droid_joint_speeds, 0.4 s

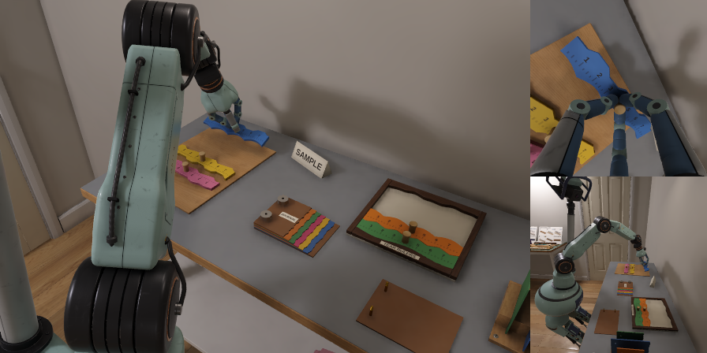R joints -35 35 77 -29 43 115, 564 334 72, 40 -1 -91, 42 -89 20, 8, tips 0 -9 146, 9 5 145, -13 9 146. Torso joints 207. Base. Camera -214 -358 665, 64 48 -60, 59 -81 -2

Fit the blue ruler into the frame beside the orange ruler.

[0.35, -0.45, 0.49, 0.41, -0.29, -0.58, 1.00, 0.000, 0.000, 0.000, 0.002, 0.004, 0.002, -0.002, -0.002, 0.000, 0.000, 0.000, 0.000, 0.000]
